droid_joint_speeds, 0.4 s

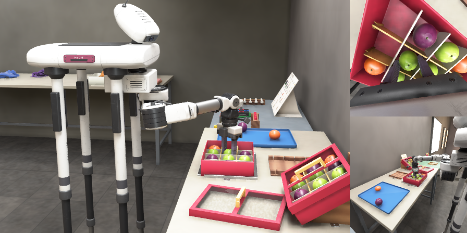R joints 84 98 -81 129 -79 91 3, 586 -116 900, 0 0 -100, 68 -73 0, 47. Torso joints 572. Base. Camera 595 -1858 1481, -13 96 -24, 99 14 -1

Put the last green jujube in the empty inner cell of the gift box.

[0.00, -0.01, -0.02, 0.00, -0.02, -0.01, 0.00, 0.54, 0.000, 0.000, 0.000, 0.000]
